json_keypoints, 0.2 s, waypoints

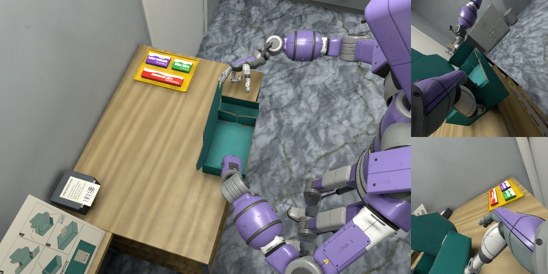R 516 -218 950, 3 92 -38, 98 -10 -17, 96, tips 15 -10 124, 23 102 126, 6 105 126, -10 40 67. L 449 115 898, 27 -6 -96, -9 99 -9, 4, tips 14 -35 124, 23 -54 125, 6 -55 125, -10 -43 54. Base. Camera 379 555 1994, 15 -45 -88, -96 -29 -2
{"right": {"points": [513.1, -329.3, 995.6, 459.4, -212.7, 959.5, 573.1, -224.2, 939.7], "thumb": [14.7, -9.7, 123.7], "index": [23.5, 102.0, 125.6], "middle": [6.0, 105.1, 125.6], "ring": [-9.7, 39.9, 66.5]}, "left": {"points": [416.2, 123.1, 1013.2, 447.6, 127.2, 896.8, 449.7, 103.5, 899.0], "thumb": [14.2, -35.4, 124.2], "index": [23.3, -53.6, 125.4], "middle": [5.7, -54.9, 124.9], "ring": [-10.1, -43.4, 54.3]}, "base": [0.0, 0.0, 0.000]}

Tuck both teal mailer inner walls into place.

{"right": {"points": [499.1, -323.5, 1006.2, 454.4, -228.9, 934.2, 535.3, -217.1, 947.2], "thumb": [14.8, 10.6, 125.0], "index": [23.4, 85.7, 125.5], "middle": [5.9, 85.5, 125.6], "ring": [-9.7, 39.9, 66.3]}, "left": {"points": [417.1, 125.1, 1004.8, 446.1, 127.5, 888.0, 448.0, 107.7, 889.7], "thumb": [16.4, -59.4, 114.2], "index": [20.9, -42.6, 120.7], "middle": [5.0, -44.2, 119.4], "ring": [-9.9, -42.2, 56.5]}, "base": [-0.3, -0.3, 0.001]}
